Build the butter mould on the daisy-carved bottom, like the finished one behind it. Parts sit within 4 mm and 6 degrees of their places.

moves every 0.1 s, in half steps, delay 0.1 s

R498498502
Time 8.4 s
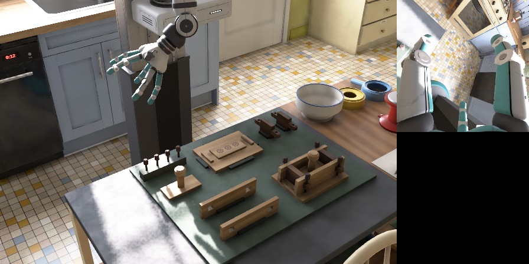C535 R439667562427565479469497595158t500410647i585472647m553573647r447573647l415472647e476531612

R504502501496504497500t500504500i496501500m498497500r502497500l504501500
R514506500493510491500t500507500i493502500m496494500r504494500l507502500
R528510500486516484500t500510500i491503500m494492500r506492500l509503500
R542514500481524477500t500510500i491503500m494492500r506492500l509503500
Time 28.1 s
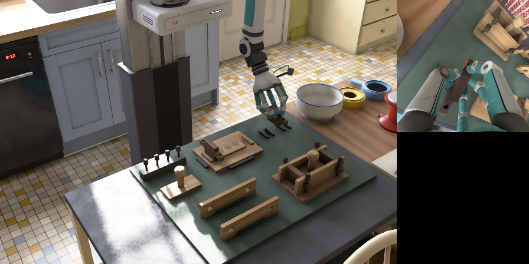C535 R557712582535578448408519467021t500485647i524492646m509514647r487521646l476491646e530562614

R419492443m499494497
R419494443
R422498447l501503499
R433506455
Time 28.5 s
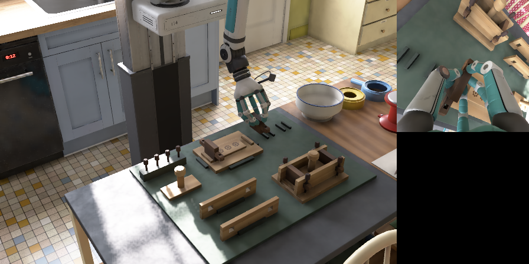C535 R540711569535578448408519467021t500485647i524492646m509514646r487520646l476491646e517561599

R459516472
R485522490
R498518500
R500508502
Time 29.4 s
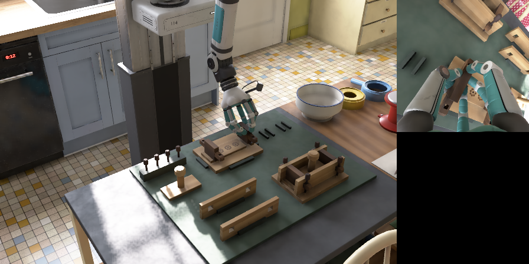C535 R533716564535578448408519467021t500485647i524492646m510514646r487521646l476492645e514566593

hold
R496502501500496500500
R496504501500494502500
R498506502
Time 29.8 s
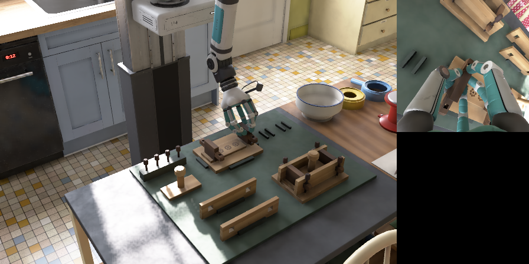C535 R533717565535578448408519465021t500485647i524492646m509514647r487520647l476491646e513566593

R498508500500498500500
R498510500
R496508499
R496506501
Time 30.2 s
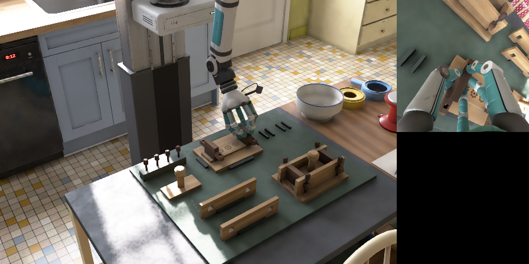C535 R533719564536578449408518464021t500485647i524492646m509514647r487520647l476491646e514568592

R498506502t500503499i497501499m500496498r500496499
R498502500t500501500i499500500m500498500r500499500l500501500
Rt500499500i501500500m500501500r500501500l499500500
Rm500501500r499501500
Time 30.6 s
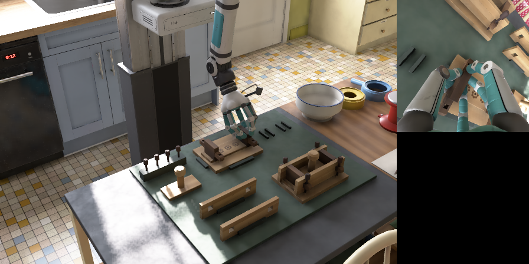C535 R533720564536578449408518464023t500484647i525492646m510515647r487521647l475491646e514569591

Rm501501500l498500500
Rt500499500i501499500r498501500
Rt500497500i503499500m502502500r497503500l496499500
Rt500491499i507498500m505506499r495505500l493498500
Rt500486499i510497500m507509499r494507499l490497500
Rt500487500i510497501m508510500r494507500l490497501
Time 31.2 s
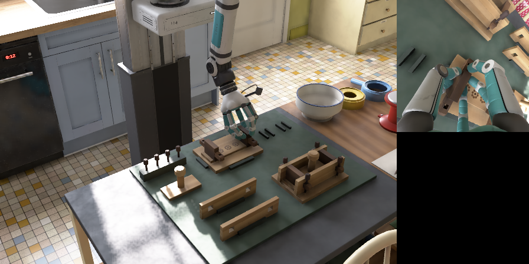C535 R533720564536578449408519464034t500478647i530491646m513518646r483525647l470490646e514569591

Ri506498500r496504500
Ri502499500r499501500l497500500
Rr501499500l500501500
Ri498500500r501498500l502501500
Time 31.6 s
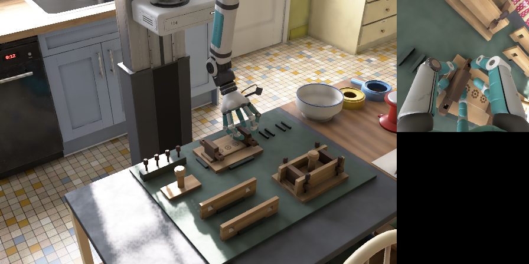C535 R533720564536578449408519464052t500467647i536488646m520527647r479529647l463488646e514569591

Rr502497500
Ri497501500r501498500l503501500
Ri497501500l503501500
R498496502t500497500i499500500m501502500r499501500l501500500
R498480502t500496500i502500500m502503500r498503500l498499500
R498460500i502500500l499500500
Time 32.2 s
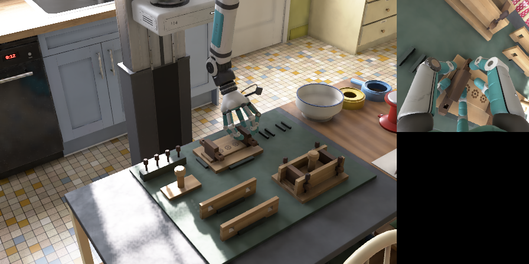C535 R533718564536578449408518464054t500465647i534489646m520528647r480528647l465489647e514568592

R498438500
R495424495500504500500t500503500i498500500m498498500r501498500l502501500
R489432478500516500500t500505500i495501500m498496500r503496500l505501500
R481450461500528500500
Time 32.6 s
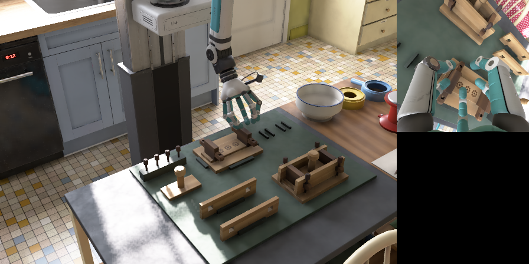C535 R532704562533578447407518469053t500466647i533489646m520528647r480528647l466489647e508554599

R478468451500536500500t500504498i495502498m497495498r503496498l505502498
R477478448498538500500t500500499i499501500m499499500r500499500l502501500
R477484448498538500500t500499500
R476484450500536500500
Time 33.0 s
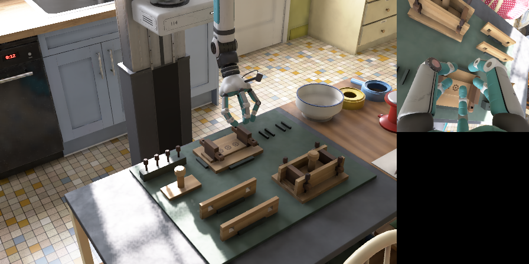C535 R527699551518578440402519495047t500468646i530490646m519525647r481526646l470490646e506550601

R476486450500536500500
R476486450498538500500
R477486448498538500500
R477486448500536500500
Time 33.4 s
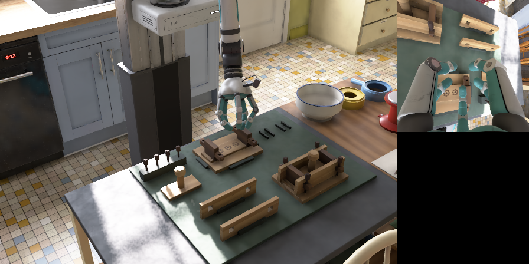C535 R522696540501578437404519522048t500468646i531490646m519526647r481526647l470490647e505549601

R475486448500536502500
R476486450498538502500
R476486450498538500500
R477484448500538500500
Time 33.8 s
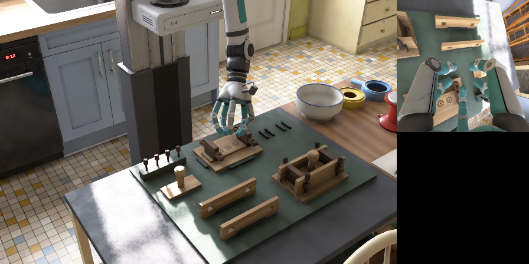C535 R517694530485577438412519544048t500468646i531490646m519526647r481526647l470490647e505550600

R475484446500538500500
R475486448498538500500
R475486448498538500500
R477486448500536500500
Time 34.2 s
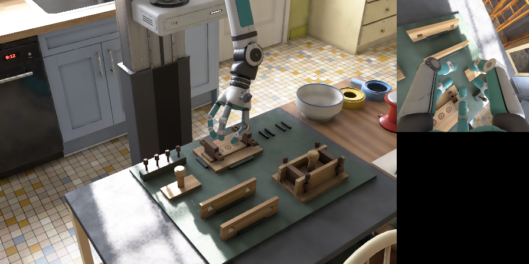C535 R511691517467577445431519569048t500468646i531490646m519526647r481526647l470490647e504554595

R477486448500536500500
R476484450498538500500
R477484448498538500500
R476486450500534502500
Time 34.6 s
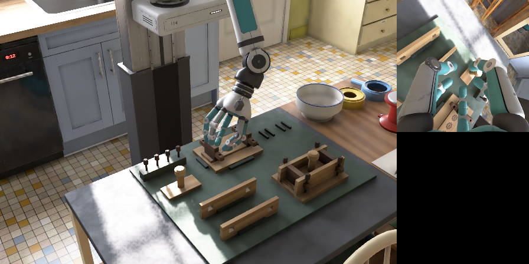C535 R506688508455577455450520584048t500468646i531490646m519526647r481526647l470490647e504559592

R481490461500528500500
R486492472498520500500
R492494487498510500500
R496496497500504500500
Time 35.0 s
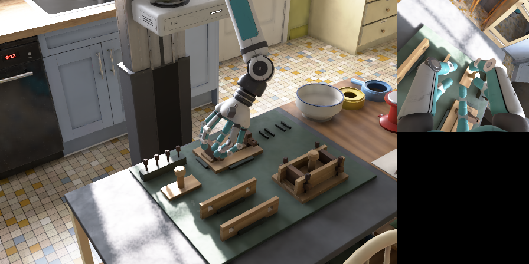C535 R503686500447577464466520592048t500468647i531490646m519526647r481526647l470490647e503566586

hold
hold
hold
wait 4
B503500500
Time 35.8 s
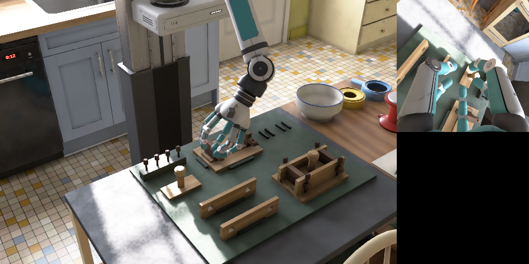C535 R503686500447577465467520592048t500468647i531490646m519526647r481526647l470490647e503566586

B512499500
B522499500
B528499499
B525499499
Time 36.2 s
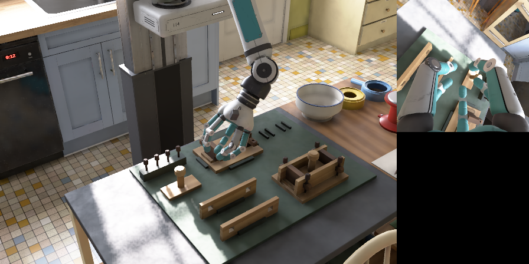C535 R506686495447577464467520592048t500468646i531490646m519526647r481526647l470490647e505566582

B515499500
hold
R493492509
hold
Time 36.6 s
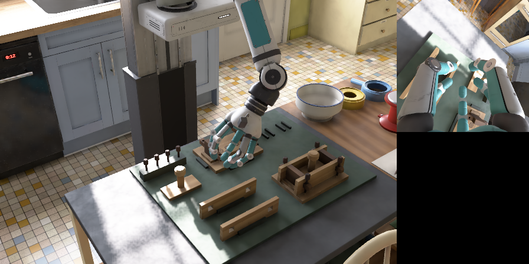C535 R509686490447577465467520592048t500468647i531490646m519526647r481526647l470490647e509565577

hold
hold
hold
hold
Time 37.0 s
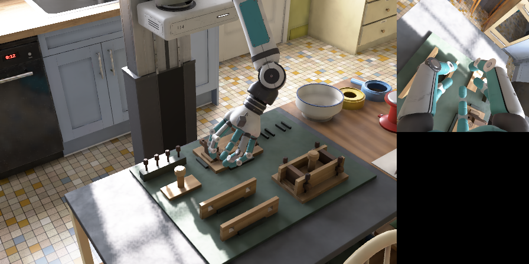C535 R509687490447577465467519592048t500468647i531490646m519526647r481526647l470490647e509566576

hold
hold
hold
R498504502
R498516502e500520498
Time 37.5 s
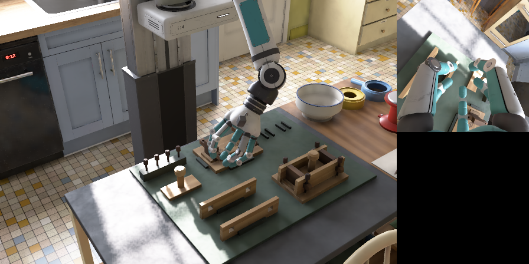C535 R509686490447577465467520592048t500468647i531490646m519526647r481526647l470490647e509566576

R498530502e500536500
R498542502e500548500
R498550500e503552496
R498550500e503550496
